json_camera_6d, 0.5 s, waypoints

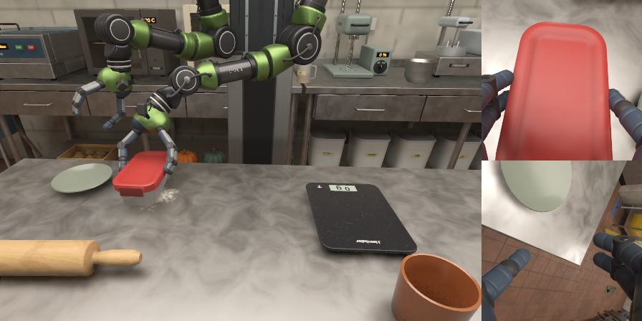R -397 -115 768, -52 85 -3, -58 -38 -72, 65, tips 0 -42 146, 12 40 146, -12 40 146. L -225 14 670, -4 96 -26, -100 -2 7, 91, tips 0 53 145, 12 -56 146, -12 -56 146. Camera 387, 0 -89 -46
{"right": {"position": [-0.397, -0.115, 0.768], "rotation": [0.627, 0.357, -0.692, -0.580, -0.380, -0.721], "gripper": 0.065, "thumb": [0.000, -0.042, 0.146], "index": [0.012, 0.040, 0.146], "middle": [-0.012, 0.040, 0.146]}, "left": {"position": [-0.225, 0.014, 0.670], "rotation": [-0.063, -0.265, -0.962, -0.997, -0.025, 0.072], "gripper": 0.091, "thumb": [0.000, 0.053, 0.145], "index": [0.012, -0.056, 0.146], "middle": [-0.012, -0.056, 0.146]}}

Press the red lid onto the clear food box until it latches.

{"right": {"position": [-0.398, -0.114, 0.767], "rotation": [0.627, 0.358, -0.692, -0.580, -0.379, -0.721], "gripper": 0.065, "thumb": [0.000, -0.042, 0.146], "index": [0.012, 0.040, 0.146], "middle": [-0.012, 0.041, 0.146]}, "left": {"position": [-0.224, 0.014, 0.671], "rotation": [-0.065, -0.255, -0.965, -0.997, -0.022, 0.073], "gripper": 0.101, "thumb": [0.000, 0.058, 0.145], "index": [0.012, -0.061, 0.146], "middle": [-0.012, -0.061, 0.146]}}
